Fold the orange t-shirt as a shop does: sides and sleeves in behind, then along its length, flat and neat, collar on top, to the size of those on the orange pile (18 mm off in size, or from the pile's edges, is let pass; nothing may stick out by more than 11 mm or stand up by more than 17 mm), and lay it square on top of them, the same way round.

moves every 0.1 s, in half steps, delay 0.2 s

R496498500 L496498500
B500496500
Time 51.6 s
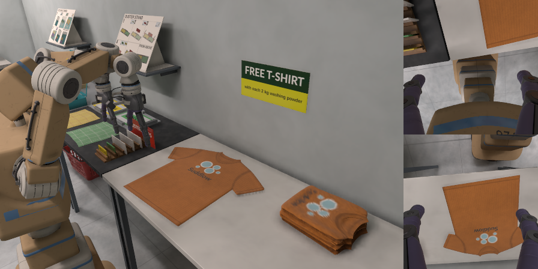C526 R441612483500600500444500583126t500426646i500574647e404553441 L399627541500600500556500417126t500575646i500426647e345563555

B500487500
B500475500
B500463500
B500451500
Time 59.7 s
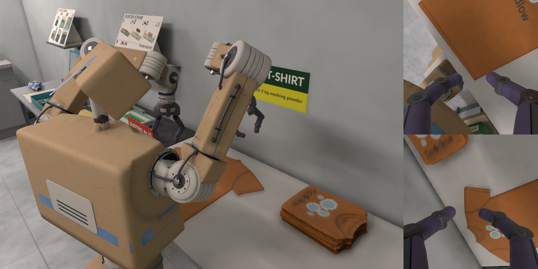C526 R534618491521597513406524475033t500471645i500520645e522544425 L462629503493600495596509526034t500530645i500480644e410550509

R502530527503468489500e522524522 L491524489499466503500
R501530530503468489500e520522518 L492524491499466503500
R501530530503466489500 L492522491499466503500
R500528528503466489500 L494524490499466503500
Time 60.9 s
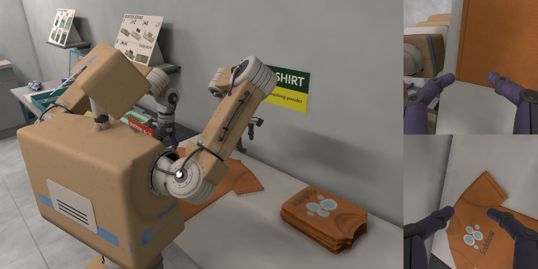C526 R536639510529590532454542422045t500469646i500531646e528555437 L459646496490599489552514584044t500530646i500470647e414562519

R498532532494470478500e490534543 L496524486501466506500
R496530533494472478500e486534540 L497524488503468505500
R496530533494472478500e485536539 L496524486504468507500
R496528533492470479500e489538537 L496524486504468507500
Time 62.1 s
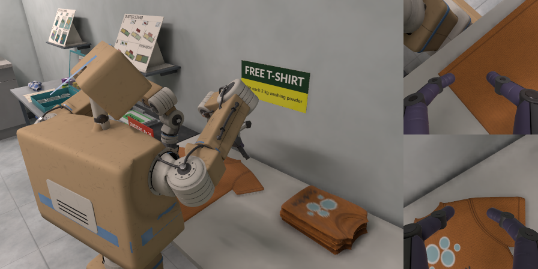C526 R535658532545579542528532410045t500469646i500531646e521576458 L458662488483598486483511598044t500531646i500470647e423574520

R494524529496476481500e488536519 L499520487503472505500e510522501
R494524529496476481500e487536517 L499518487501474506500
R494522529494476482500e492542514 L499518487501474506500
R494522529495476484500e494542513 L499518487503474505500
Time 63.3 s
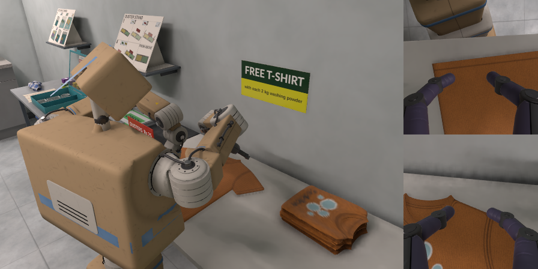C526 R533674551547569555574504433045t500469646i500531646e515598466 L459674481480596481434501575044t500531646i500470647e429586519

hold
hold
hold
R499498498
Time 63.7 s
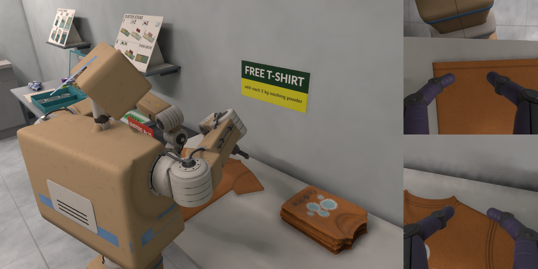C526 R533675553547568557578500437045t500469646i500531646e514601467 L459675480480596480429500571044t500531646i500470647e429588519

hold
hold
L496496498
hold
hold
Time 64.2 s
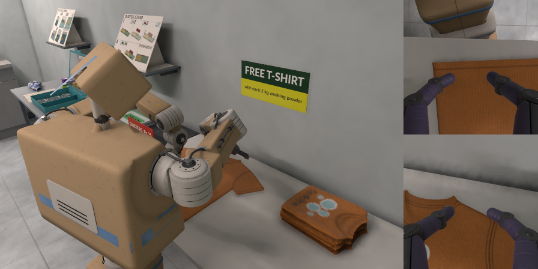C526 R533676553546568557578500437045t500469646i500531646e514601467 L459675480480596480429500571044t500531646i500470647e429588519

hold
R499502498 L499502498
R499508498 L499508498
R499512498 L499514498
R499514498 L497514499
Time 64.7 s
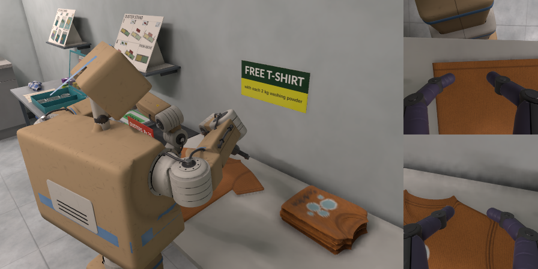C526 R533676554546568557578500437045t500469646i500531646e514602467 L459676480480596480429500571044t500531646i500470647e429588519

R499516498e502528499 L497516499
R499516498 L497518499
R501518497 L498518497
R500518500 L498518497
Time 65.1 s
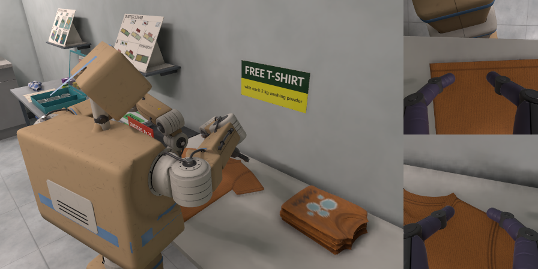C526 R533680554546568557578500437045t500469646i500531646e514605467 L459680480480596480429500571044t500531646i500470647e430590519

R499518498 L497518499
R499516498 L497518499
R497518499 L499518498
R499518498 L499518498
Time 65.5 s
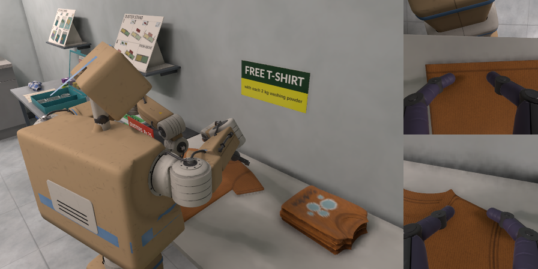C526 R533684554546568557577500437045t500469646i500531646e514609467 L459684480480596480429500571044t500531646i500470647e431593518

R499516498e495528499 L497516499
R500514500e497526495 L497514499
R501512497 L499512498
R498510497 L498512497
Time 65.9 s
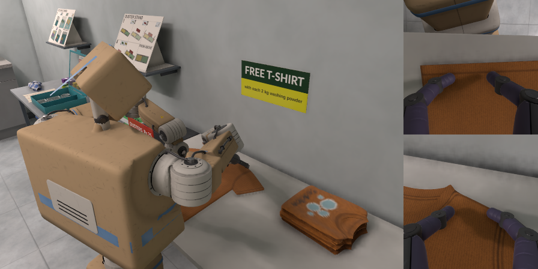C526 R533689554546568557578500437045t500469646i500531646e512613467 L459688480480596480429500571044t500531646i500470647e431596518

R499504498
L497500499
hold
hold
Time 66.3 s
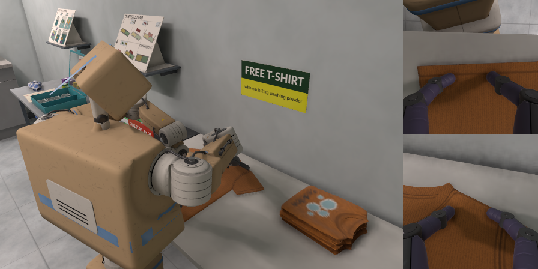C526 R534690555547567557577500437045t500469646i500531646e512615467 L459690479480596480429500571044t500531646i500470647e432598518

R498502497 L500500500
R497504495i500500501 L500502500
L500504500i500499500
R499506494
L501504502
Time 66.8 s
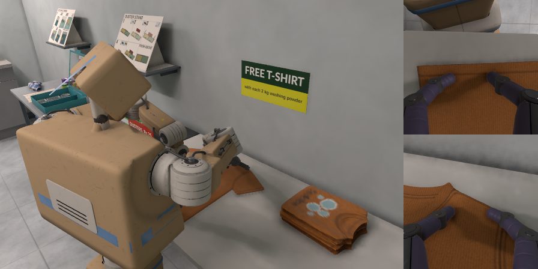C526 R534690555547567558577500437045t500469646i500531646e512616467 L459690479480596480429500571044t500531646i500470646e432598518

hold
Lt500501501
Li500498501
Rt500506500i500494500 Lt500495501i500504501
Rt500512500i500488500 Lt500488500i500511501
Lt500491500i500508501
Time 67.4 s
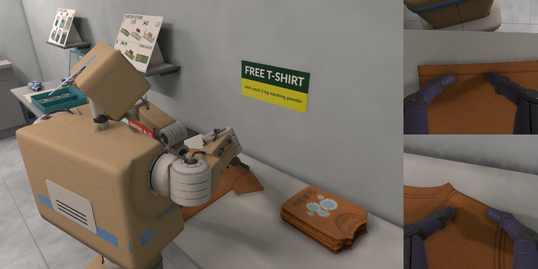C526 R534691554547567558577500437045t500469646i500530647e512616467 L459690480480596480429500571044t500531646i500470646e432598518

Rt500510497i500483495 Lt500488496i500517495
Rt500520492i500468487 Lt500478491i500532486
Rt500527487i500461479 L496504498t500472486i500539478
R499504494t500522490i500472485 Lt500478491i500529485
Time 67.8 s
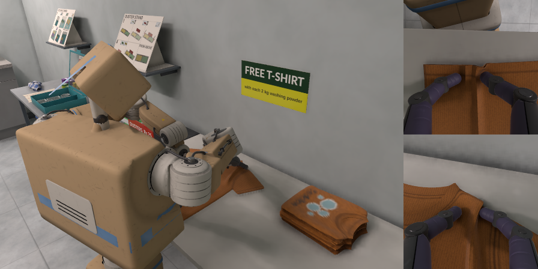C526 R534691555547567558578501437020t500480645i500517645e512616467 L460690480480596480429500571020t500519645i500482645e432598518

Rt500514495i500483493 Lt500486495i500518492
Rt500508498i500491498 Lt500491497i500511496
Rt500504500i500496500 Lt500494499i500507499
Rt500503501i500499501 Lt500497500i500504500
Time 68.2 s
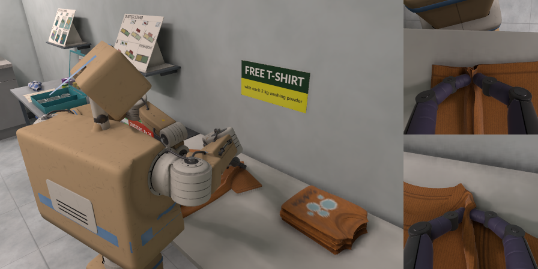C526 R533691555546567558578501437000t500489642i500505641e512616467 L459691480480596481429500571002t500511643i500493642e432598518

Rt500501501i500501502 Lt500499501i500501501
Rt500500501i500502502 Li500500501
Ri500502502 Lt500500501i500499501
Rt500499501i500503501 Li500498501
Ri500503501 Lt500501501i500498501
Ri500503501 Li500498501
Rt500498501 Lt500502501i500498501
Rt500499501i500499500 Lt500500501i500501500
Rt500507498i500488495 Lt500492497i500512495
Rt500517492i500475486 Lt500483492i500525487
Rt500524487i500467478 Lt500476486i500534478
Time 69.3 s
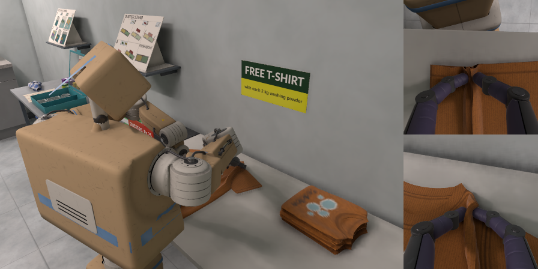C526 R533691555546567558578501437005t500489644i500510645e512616467 L460691480480596481429500571005t500511645i500489645e432598518

Ri500467478
hold
hold
Rt500523487
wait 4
R501500495 L499498498
R501496495 L499492498
R501490495 L499488498
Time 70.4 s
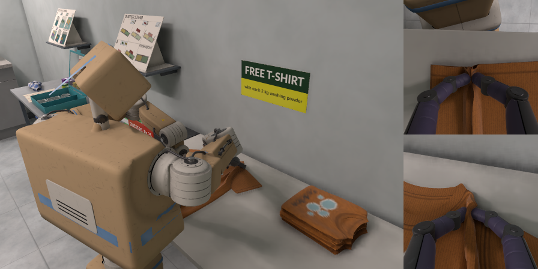C526 R533691555546567558578501437000t500491644i500507644e512616467 L459691480480596481429500571001t500509644i500492644e432598518

R500482496 L498482497
R498476497t500518491i500474485 L496478498
R498472497t500512495i500481491 L497474499
R498470497t500509497i500486494 L497472499
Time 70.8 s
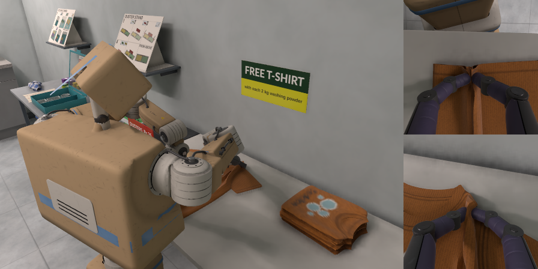C526 R534689554546568557578500437000t500491644i500508644e513614467 L460688480480596480429500571001t500509644i500492644e432597518

R498470497 L497472499
R501468497i500485493 L497470499
R498470497t500510496 L499470498
R499478498i500484493 L499480498
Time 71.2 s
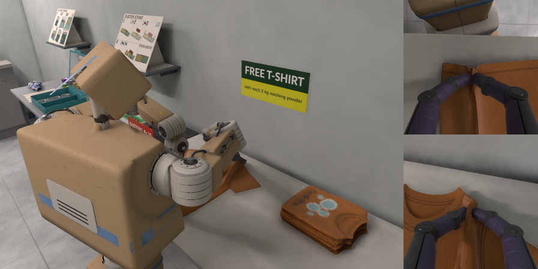C526 R533684554546567557578500437001t500491645i500508645e514610467 L459683480480596481429500571000t500509644i500493644e431593518

hold
hold
Rt500511495
Ri500483492
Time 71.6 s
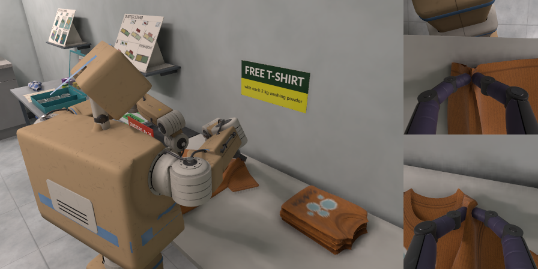C526 R534680554546568557578500437001t500491645i500508645e515608466 L460680480480596481429500571000t500509644i500493644e430591519

hold
R497496495
R497494495
hold
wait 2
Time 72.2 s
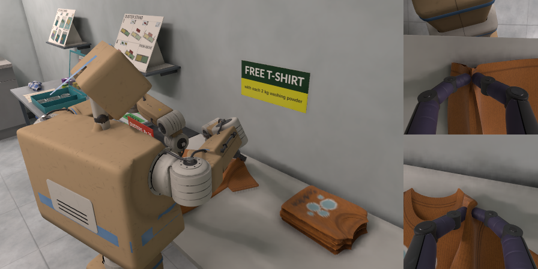C526 R533680554546568557578500437001t500491645i500508645e516608466 L460680480480596480429500571000t500509644i500493644e430591518

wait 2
R498488492 L494490497
R497478488500502500500 L488480495500502500500
R500472484500504500500 L485474495500504500500
R499472482500506500500 L485472495500506500500
R502470483500506500500 L485470495500506500500
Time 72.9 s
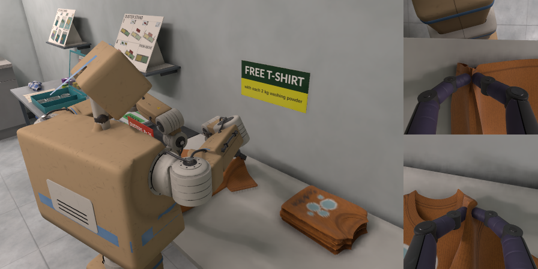C526 R533678553547567557577500436001t500491645i500508645e517606466 L458677479480596481430500571000t500509644i500493644e430590519

R502468483498506501500 L485470497500506500500
R502466480497506499500 L485468497500506500500e489470502
R502464480499508498500 L483466498500506500500e489464497
R505462481500508500500t500512494i500481490 L484464500500508500500e486458496
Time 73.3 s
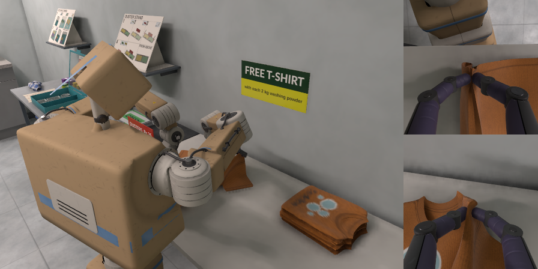C526 R534672549549568555574501433001t500491645i500508645e519602465 L456672479480596482433500574000t500509644i500493644e428586520

R507462480500510500500t500511495i500483492 L485462502498508501500e486462496
R509462479500510500500 L487460505499508503500
R511458480500510500500 L491460508501510502500
R513456479498512501500 L490458510500512500500
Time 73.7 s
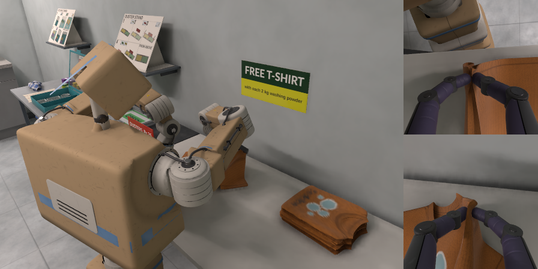C526 R535665545552568552570500429001t500491645i500508645e520597464 L453664479478596483437500578000t500509644i500493644e425578520

R515454478498514504500 L488456511500512500500
R515454478496514505500 L487454514501512502500e483458487
R516452477499514505500 L489454513502514503500e482448478
R516450472497516506500e496462493 L488452516504514502500e481452476
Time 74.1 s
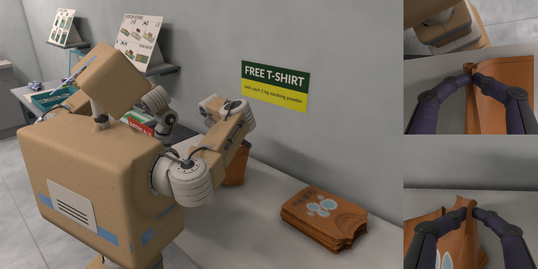C526 R539656541555569547564501423001t500491645i500508645e521592463 L451656482477596485444500583000t500509644i500493644e422571519

R518448471498516508500e491454492 L489450518503516501500e482458481
R516448472498518508500t500512494i500481490e487456494 L489450520503516501500
R515450470498518508500t500515493i500477488e489460493 L488452523504516502500
R513450471499518510500t500511495i500483492e488460491 L488452528505516504500e481458467
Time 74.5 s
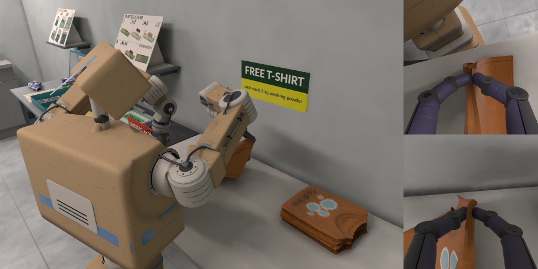C526 R543646536556572540555503417001t500491645i500508646e521584461 L449646486475596489453498588000t500509644i500493644e418561515

R513450471499518510500e487462489 L488452528504518502500e479454459
R515450470501520509500e485464490 L489452529505518501500e479456459
R513450471501520509500e487466489 L489452532507518500500t500476486e480462461
R513452471503520510500e490470490 L491454536509520499500
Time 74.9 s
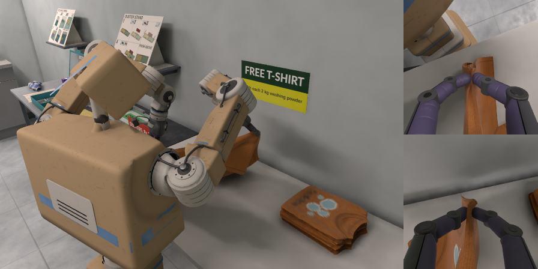C526 R546636530556577532543506410001t500491645i500508646e520575458 L447636492472596495464495593000t500509644i500493643e413552509

R513452471504522511500e489470488 L493454539510520497500
R512450470506522510500e489470488 L494454541511520496500
R512450470506522510500e487472486 L495454542511522496500
R512454470506522510500e489472485 L497454543513522495500
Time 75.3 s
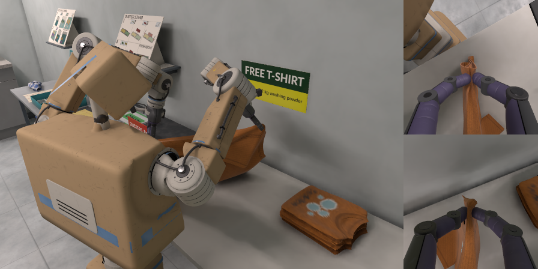C526 R549627524554580526529512405001t500491645i500508646e518567455 L446627500474596504477489597000t500509644i500493643e408545501

R510456473509522511500e489474485 L498456545513522495500
R508456474509522511500e489476485 L499458547510522494500
R508458474509522511500e489478488 L502460547510522494500
R506458478510520510500e489478488 L503460549512520493500
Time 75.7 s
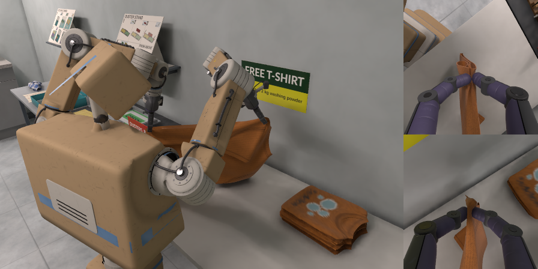C526 R552618519551583522512519403000t500491645i500508646e517560451 L446618511479596516492482598000t500509644i500493643e403539494

R505460481510520510500e487484489 L503460554514522492500e485494495
R503460485510520510500e486486492 L505460557514522492500e485496506
R503462489512520509500e485486495 L505464560514522492500e486498515
R502464492514518508500e487488494 L507466560514520492500e487500517
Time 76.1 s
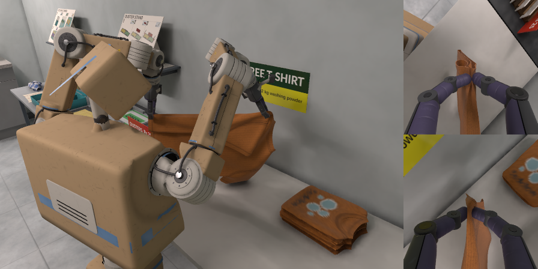C526 R553610515548585521496526404000t500491645i500508646e515555447 L447609522488596526507475597000t500509644i500493643e399537491

R501468495514518508500e491490492 L507468560514520492500i500531480
R502470496514516508500e493490492 L512472560514520492500e493504520
R502474499515514505500 L514476559513518495500e500508523
R502478503516512504500 L516480560513516495500
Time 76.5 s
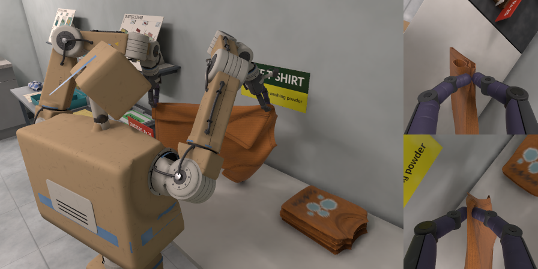C526 R554603514545586524481535408000t500491645i500508645e513551444 L450603535498593536519465592000t500510644i500493643e396536494

R504482507516512504500 L518480563516516495500
R506482510516512504500 L521482564516516495500e509512527
R508484514517510502500 L524482565515514494500e511518535
R507486517516510500500 L524486565515512494500e510520533
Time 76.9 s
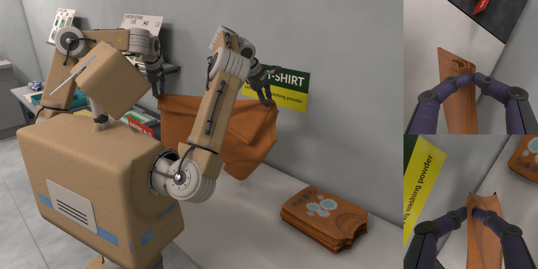C526 R555599515545584529472544415000t500491645i500508645e513550442 L454599549505590544529457585000t500510644i500493643e396538498

R508488518516510500500 L526488564517512493500e511520535
R508490521515508498500 L525490559517512493500e509522536
R509492523516508495500 L525494559515512494500
R509496523513508495500 L523496556515510494500
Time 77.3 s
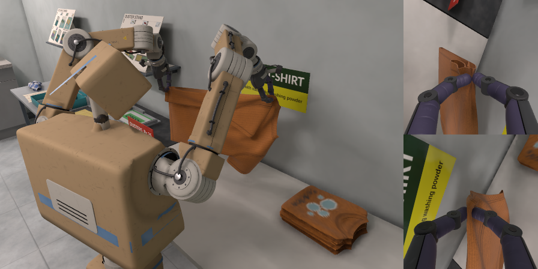C526 R558596520547581535466554423000t500491645i500507645e515550442 L460596563514585552534447578000t500510644i500494643e398541505

R509498523513510495500 L525498555514510492500e511526535
R509498523512510493500 L526498552514508492500e511530540
R510498524512508493500 L525498550512508493500e512530537
R511498523512506493500 L524498549512508493500e513526530
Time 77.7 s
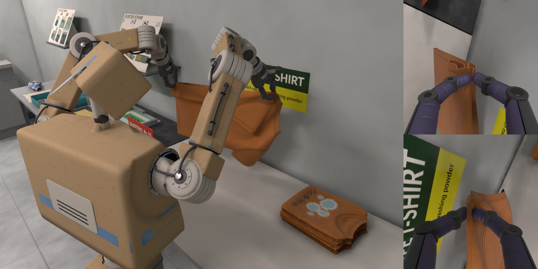C526 R560596525552576540463562430000t500491645i500507645e515552444 L466596575521579558537439570000t500510644i500494643e400545511

R511500523510506494500 L523498544510508494500e514528524
R510498522510506494500 L522498543510506494500e516532523
R510498522510506494500 L521498541510506494500
R510498522510506494500 L520498539510506494500
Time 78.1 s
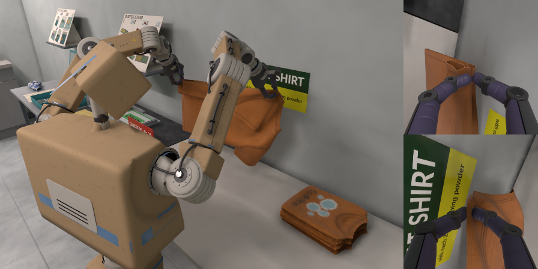C526 R563596531557570542462568437000t500491645i500507645e514555447 L471596586527574562538433563000t500510644i500494643e403551517

R510498522508504493500 L520498535510506494500e518530519
R511498519506504494500e490538534 L519498533509504495500
R510498517507504496500e490538531 L514498529508502493500
R507500508 L509498516
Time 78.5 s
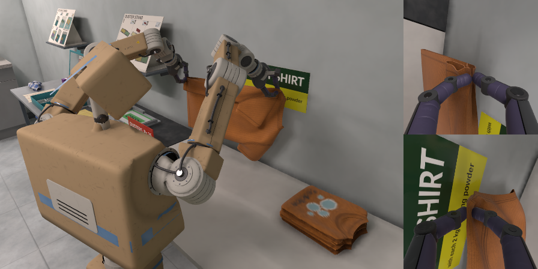C526 R566596536561565544463573443000t500491645i500507645e512559452 L476596594532569565538427558000t500510644i500494643e406556520

L502498503503502498500
R497498495501500497500
hold
R499498494
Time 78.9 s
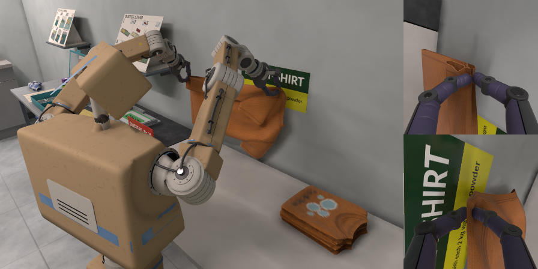C526 R567596539563564545463575445000t500491645i500507645e511563455 L478596598535566567537425555000t500510644i500494643e408559522

hold
hold
R498500492 L497498495
R499500491 L496498493
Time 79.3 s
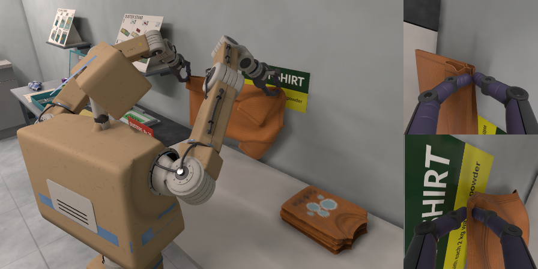C526 R567596539563563545464575445000t500491645i500507645e511563455 L478596598535566567537425555000t500510644i500494643e407559522

hold
hold
R497498495
hold
